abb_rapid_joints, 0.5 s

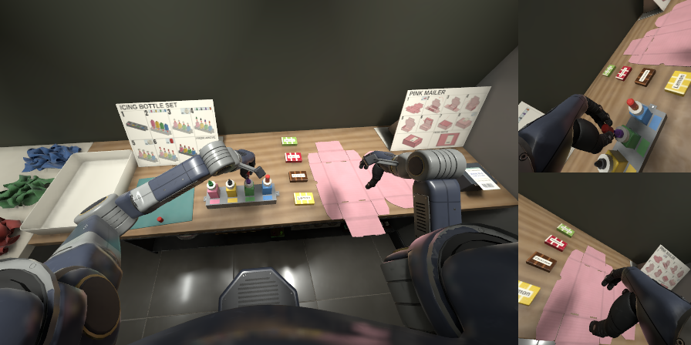R joints 92 39 -67 117 37 -88 11, 410 -400 216, 0 0 -100, 97 -25 0, 68, tips 15 5 124, 24 88 125, 7 88 125, -10 41 66, -22 39 59. L joints 30 54 -82 103 32 -75 40, 475 10 178, 0 0 -100, -89 46 0, 9, tips 15 -34 124, 24 -57 126, 6 -60 125, -11 -43 56, -22 -41 51. Torso joints 720. Base. Camera 105 -7 710, 57 -4 -82, -7 -100 0
T_ROB_R: MoveAbsJ [92.0,39.2,-66.8,116.6,36.8,-88.5,10.9], vmax, fine, tool0;
T_ROB_R: g_MoveTo 67.9;
T_ROB_R: Set_thumb [14.7,5.1,124.5];
T_ROB_R: Set_index [23.8,87.9,125.1];
T_ROB_R: Set_middle [6.5,88.2,125.2];
T_ROB_R: Set_ring [-10.3,40.5,65.5];
T_ROB_R: Set_little [-21.6,39.5,59.2];
T_ROB_L: MoveAbsJ [29.8,54.3,-82.3,103.4,32.4,-75.1,39.8], vmax, fine, tool0;
T_ROB_L: g_MoveTo 8.8;
T_ROB_L: Set_thumb [15.5,-34.5,124.3];
T_ROB_L: Set_index [23.7,-56.7,125.7];
T_ROB_L: Set_middle [5.6,-59.8,125.5];
T_ROB_L: Set_ring [-10.5,-42.6,55.9];
T_ROB_L: Set_little [-21.7,-41.3,51.1];
Set_torso [719.6];
Set_base [0.0,0.0,0.0];

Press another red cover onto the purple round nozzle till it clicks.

T_ROB_R: MoveAbsJ [92.0,39.2,-66.9,116.5,36.8,-88.4,10.9], vmax, fine, tool0;
T_ROB_R: g_MoveTo 67.8;
T_ROB_R: Set_thumb [15.3,4.8,124.0];
T_ROB_R: Set_index [23.7,88.1,125.1];
T_ROB_R: Set_middle [6.5,88.4,125.3];
T_ROB_R: Set_ring [-10.3,40.6,65.1];
T_ROB_R: Set_little [-21.4,39.8,58.7];
T_ROB_L: MoveAbsJ [29.5,53.7,-82.8,103.1,31.6,-74.7,40.2], vmax, fine, tool0;
T_ROB_L: g_MoveTo 0.0;
T_ROB_L: Set_thumb [16.3,-45.9,120.6];
T_ROB_L: Set_index [22.3,-50.7,123.7];
T_ROB_L: Set_middle [5.6,-52.7,122.5];
T_ROB_L: Set_ring [-10.8,-42.8,55.4];
T_ROB_L: Set_little [-21.2,-40.7,51.3];
Set_base [0.0,0.1,0.0];
